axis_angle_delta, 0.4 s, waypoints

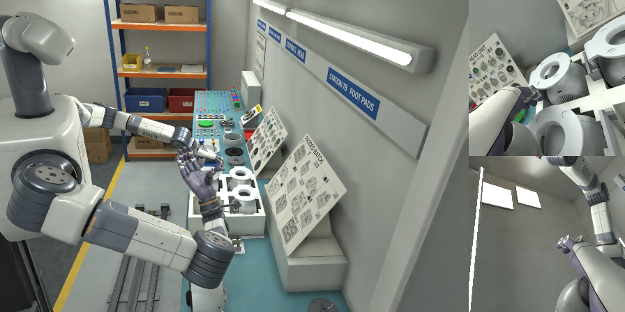R 458 53 453, 6 3 100, -33 94 -1, 96, tips 15 -36 106, 21 130 107, 4 131 108, -12 131 104, -30 123 86. L 584 391 172, 7 3 -100, -99 -8 -7, 96, tips 15 21 118, 21 -115 119, 4 -115 120, -12 -116 117, -28 -113 96. Base. Camera 204 -817 929, 34 82 -47, 93 -36 4

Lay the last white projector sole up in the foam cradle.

right position: 8.4 -1.8 2.3; rotation: 0.11 0.92 -0.38 26.8; thumb: 0.0 0.0 0.0; index: 0.0 0.0 0.0; middle: 0.0 0.0 0.0; ring: 0.0 0.0 0.0; little: -0.1 0.2 -0.3
left position: -1.5 -3.3 11.3; rotation: -0.02 0.08 -1.00 8.3; thumb: 0.0 0.0 0.0; index: 0.0 0.0 0.0; middle: 0.0 0.0 0.0; ring: 0.0 0.0 0.0; little: 0.0 0.0 0.0
base: 0.0 0.0 0.0
